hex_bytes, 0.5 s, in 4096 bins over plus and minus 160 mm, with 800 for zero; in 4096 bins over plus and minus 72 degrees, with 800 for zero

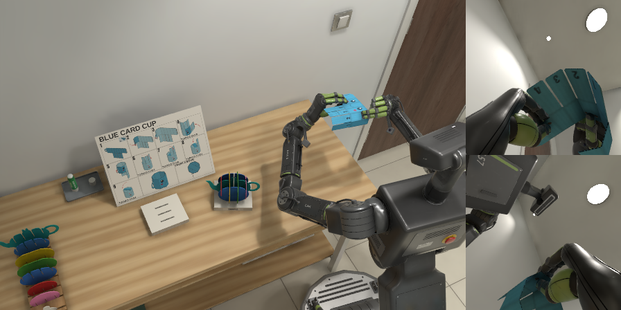R 512 1263 1190, -92 -11 -37, 32 -75 -58, 0, tips 15 41 123, 22 51 125, 6 51 124, -10 43 56, -22 41 51. L 450 1274 1262, 97 -15 16, 18 97 -18, 0, tips 15 -42 124, 22 -52 125, 6 -51 125, -10 -40 58, -21 -40 53. Base. Camera 1643, 3 79 62, 100 -3 0

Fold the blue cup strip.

800800800800800800E917C25F98D482E96487080F93D87080480281C800800800800800800800800800FFF8008008008008008008008008008008008007FA7F37EF800800800
